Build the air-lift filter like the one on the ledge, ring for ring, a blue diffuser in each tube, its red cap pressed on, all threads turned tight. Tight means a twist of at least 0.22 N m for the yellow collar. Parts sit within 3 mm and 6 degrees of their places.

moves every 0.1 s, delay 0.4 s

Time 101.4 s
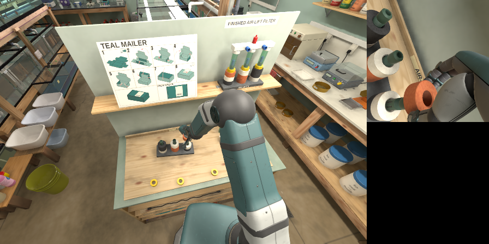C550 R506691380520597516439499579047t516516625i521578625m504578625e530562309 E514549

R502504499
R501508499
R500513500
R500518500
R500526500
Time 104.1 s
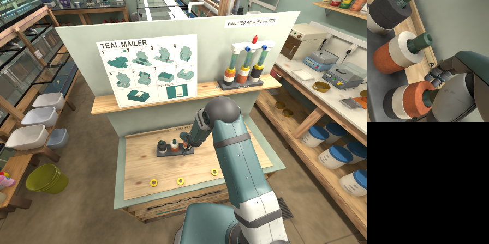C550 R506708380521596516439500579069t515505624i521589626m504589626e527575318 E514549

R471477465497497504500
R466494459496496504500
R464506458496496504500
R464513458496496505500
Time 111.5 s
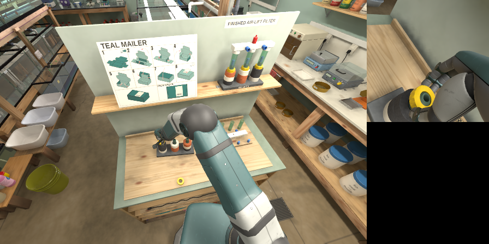C550 R464699375500600500446500584037t516521624i521573625m504574625e510575311 E514549

R502501502496514509500t501520495i499488498m500494499
R503501502496516511500t501521495
R503501502496517512500
R503501501496518513500t501520495
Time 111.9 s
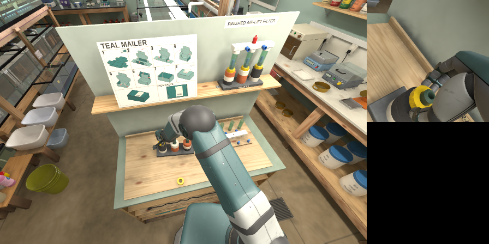C550 R464701376495600497453500588037t516521624i521573625m504573625e511577312 E514549

R503501501497517514500
R503501501498517515500
R504501500499516515500
R503501500499514514500
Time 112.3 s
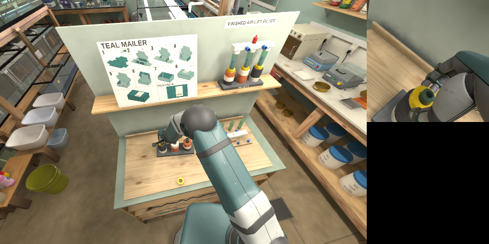C550 R464701376480598495471499596037t516521624i521572625m504573625e511577312 E514549

R503501500500511512500
R502501500500507508500
hold
hold
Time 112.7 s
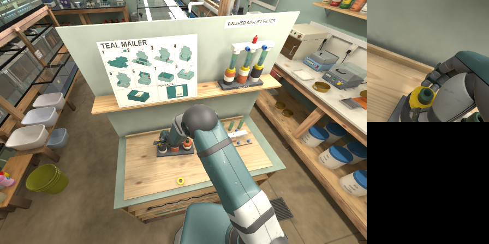C550 R465701376460592498495499600037t516521624i521572625m504573625e512577313 E514549

R500501500t500516497i500492498m500496499
R499501500t500505500i500497500m500499500
R499501500500499500500t500499500i500501500m500501500
R499501499500498498500t500497500i500503500m500503500
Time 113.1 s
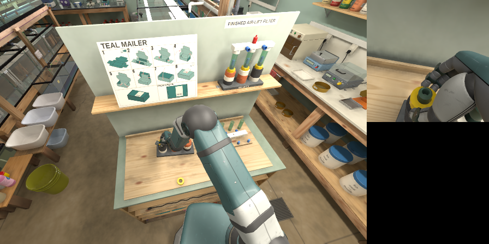C550 R465702376450587503505500600037t516521624i521572625m504573625e512578314 E514549

R499501498502494495500t500496499i500505499m500505500
R498501497504490492500t499484499i500518499m500516500
R498501496507486489500t499481500i500521500m500522501
R498501496509483486500i500516500m500520500
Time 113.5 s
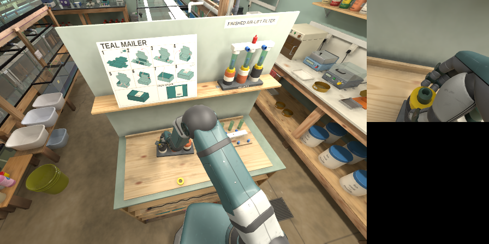C550 R465702376451587502504499600040t516518625i521574626m504574625e512578313 E514549

R499502495511481485500t500493500i500506500m500508500
R500503495512481486500t500498500
R501503495513483487500m500498500
R501503496513484488500
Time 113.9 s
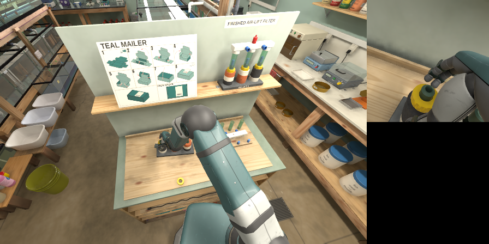C550 R465702375462592503488492599073t515503624i522592626m504591625e511578313 E514549

R501503496512487491500
R502503496509491493500
R503502495506495496500
R504501494503497498500
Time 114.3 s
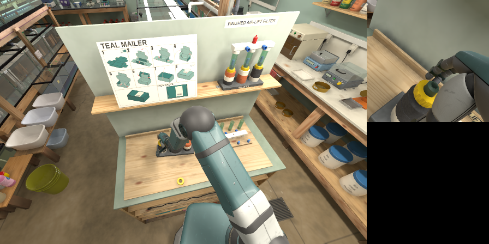C550 R465704373479597512461480590081t515499624i522595625m504595625e510578312 E514549

R505501496
R505500500500501500500
R506500503i499498500
R507500503500502501500
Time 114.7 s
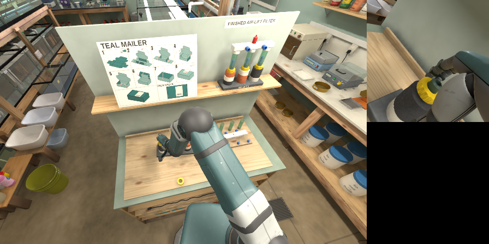C550 R467705372486597522448474582081t515499624i522595625m504595625e509579312 E514549

R508500503500502500500i499497500
R509500502500502500500i499496501
R509500500
R510500499500502500500i498495501
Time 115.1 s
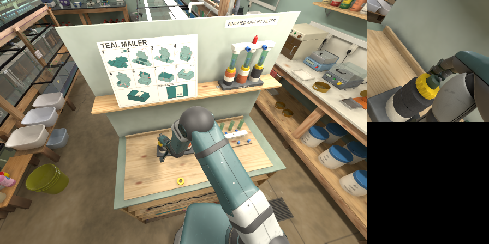C550 R469705372486597522449474582082t515499624i522596625m504595625e510579313 E514549

R510500497i499494501
R510500496i499493501
R509500494500501500500i500493501
R508500492i500493501
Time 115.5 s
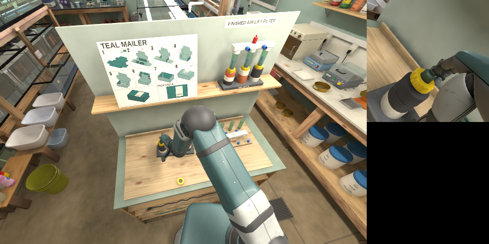C550 R472705373487597523451474583082t515499624i521597625m504595625e512579313 E514549

R507501491i501493501
R505501490
R503501490
R502500489i502497500
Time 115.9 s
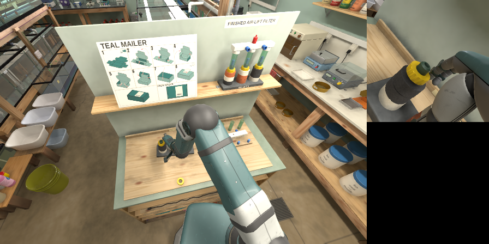C550 R476705371487596523452474584081t515499624i519595625m504595625e513578313 E514549

R501500489i502499500
R499500489500499500500i503500500
R497500490i502502500
R496500490500498500500i503503500
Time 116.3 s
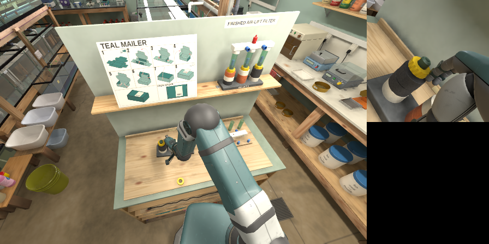C550 R478705368487596523452474584079t515499624i519591626m504595625e513577313 E514549

R494500491i502504500
R493500492500498500500
R492500494500498500500i502505499
R492500495500498500500
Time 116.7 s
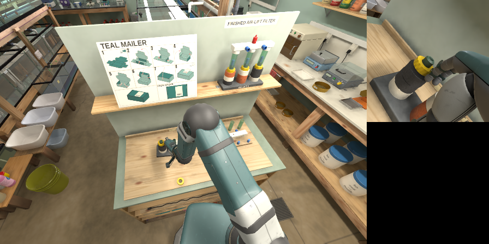C550 R478705364486597522451474583078t515499624i521590626m504595625e513576313 E514549

R492500496500498500500i501505499
R492500496500498500500i500505499m501500500
R491500496500498499500i500505499
R491500496500498499500i499505500
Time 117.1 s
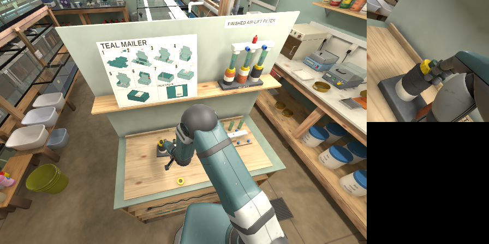C550 R476705361486596522449474582079t515499624i522591626m504595625e511576312 E514549

R490501496499498500500i499503500m502504501
R489501497499498500500i499501500m503505501
R488501498i499497500m503506500
R488502500500497499500m502508500
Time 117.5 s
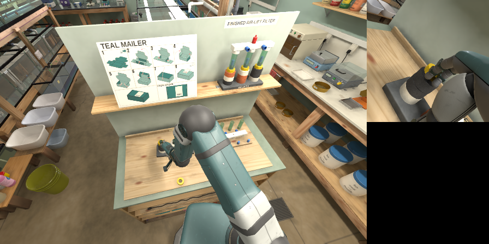C550 R473705360486596522447474581079t515499624i523595625m503591625e510576311 E514549

R488502502m501509500
R489501504i500499500m500509500
R489500506499499500500m499509500
R490500507m499509499
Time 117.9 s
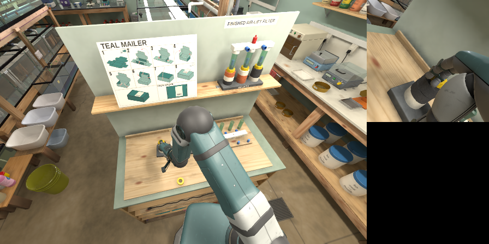C550 R470705358485596522446474580079t515499624i522596625m505590625e508576310 E514549

R492500508m498507499
R494500508m498504499
R496500509m497502500
R497500509m498499500
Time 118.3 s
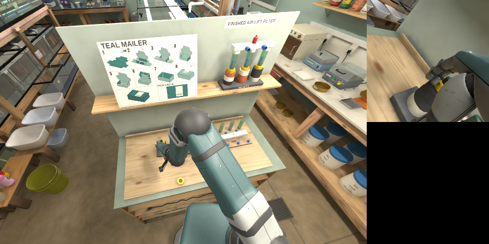C550 R465705360485597521443474578081t515499624i521595625m506596626e507577309 E514549

R498501509500501500500m498498500
R500500509m498497500
R502500509500501500500m499496500
R502500509500501500500m500496501
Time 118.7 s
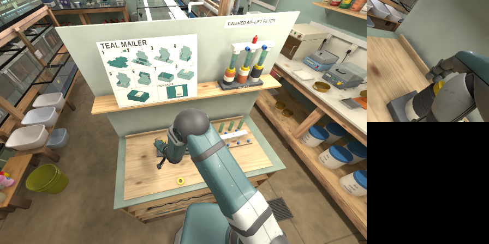C550 R463705363485597521443474578083t515499624i521595625m505600625e506578309 E514549

R503500508500502500500
R505500507m500497501
R506500507500502500500
R507500506m499497500
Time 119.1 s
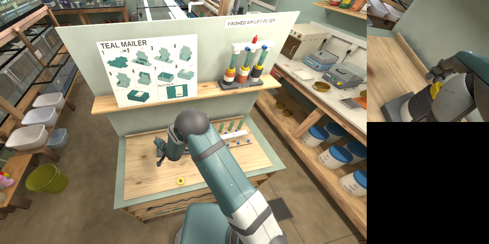C550 R463705367485597521444474579082t515499624i521595625m504597625e507579311 E514549

R507500505500502500500
R507500504m499497499
R507500503500502501500
R507500503m500496499
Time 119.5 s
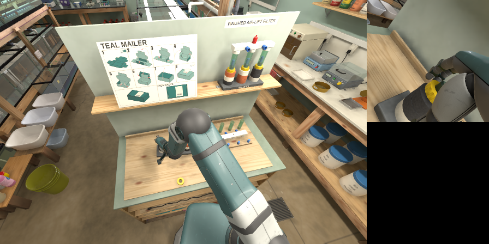C550 R464706369486597521446475580081t515499624i521595625m504595626e508579311 E514549

R508500504500501500500
R508499504500501500500m500497500
R508499503500502500500i499498501
R509500503
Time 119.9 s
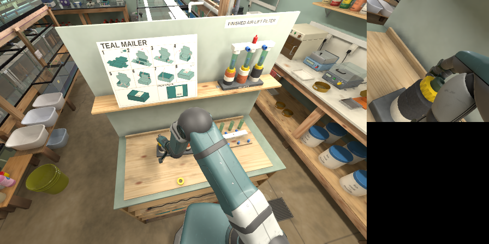C550 R467706371486597522448474581081t515499624i521595625m504595625e509580312 E514549

R510500502500502500500m500501501
R510500500i499495501m500502501
R510500498500501500500i499494501
R510500497500501500500
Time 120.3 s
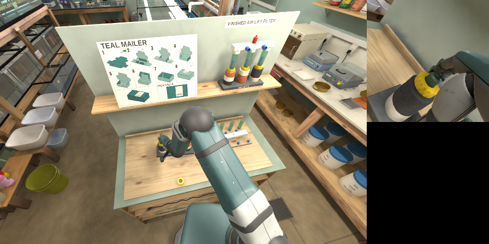C550 R469706372486597522449474582081t515499624i522597625m504592625e510579313 E514549

R509500495500501500500i499493501
R509500494500501500500i500492501
R507500492
R506500492i501493500
